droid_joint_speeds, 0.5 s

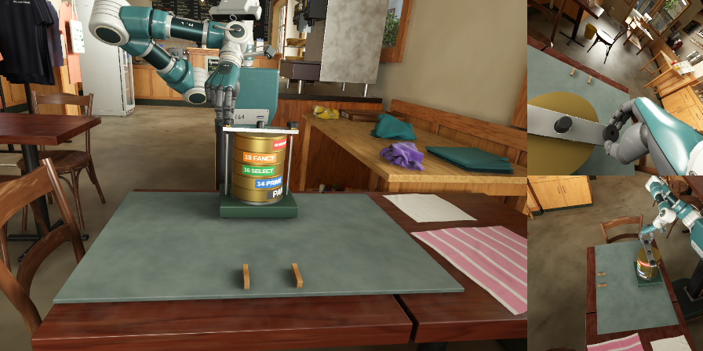R joints 135 46 -105 134 91 -96 109, 402 -120 263, -2 0 -100, 89 -46 -1, 25, tips 15 25 124, 24 66 125, 6 65 125, -10 42 56, -22 42 51. Torso joints 564. Base. Camera 1266 -282 412, -90 28 -33, 28 96 6

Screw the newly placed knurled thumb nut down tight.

[-0.10, 0.37, 0.13, 0.12, -0.16, 0.38, -0.95, 0.68, -0.001, -0.028, 0.004, 0.002, 0.017, 0.002, 0.001, 0.015, 0.003, -0.001, 0.000, -0.001, 0.000, 0.000, 0.000, -0.001, 0.000, 0.000, 0.000]
